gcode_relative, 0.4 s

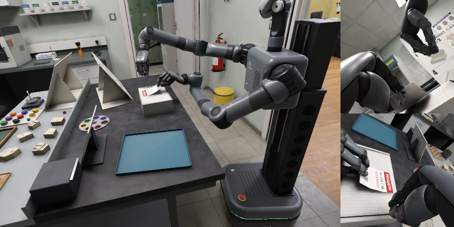R 695 -192 159, -6 2 -100, 29 96 0, 0, tips 17 40 123, 24 52 125, 6 50 124, -13 52 121. L 616 -108 115, 84 24 -48, -46 -13 -88, 0, tips 17 -39 123, 24 -51 124, 6 -50 124, -14 -43 56. Base. Camera 498 936 500, 6 -87 -48, -100 -2 -8

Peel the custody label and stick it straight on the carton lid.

T1 G91 G1 X0.1 Y-0.5 Z-0.1
T2 G91 G1 X-4.4 Y-1.6 Z-9.7
